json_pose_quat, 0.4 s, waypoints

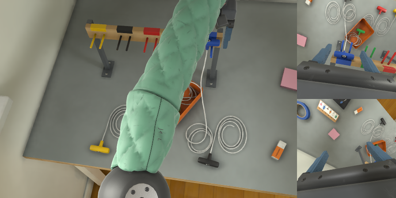R 595 -372 375, 0 0 -100, 0 100 0, 110. L 800 -234 282, -12 15 -98, 77 64 1, 82. Camera 483 170 958, 39 -23 -89, -65 -75 -9
{"right": {"position": [0.595, -0.372, 0.375], "rotation": [0.001, 0.000, -1.000, -0.001], "gripper": 0.110}, "left": {"position": [0.800, -0.234, 0.282], "rotation": [0.085, -0.420, -0.903, -0.043], "gripper": 0.082}}

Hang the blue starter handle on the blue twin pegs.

{"right": {"position": [0.594, -0.370, 0.377]}, "left": {"position": [0.768, -0.195, 0.312], "rotation": [-0.012, -0.422, -0.907, 0.005]}}
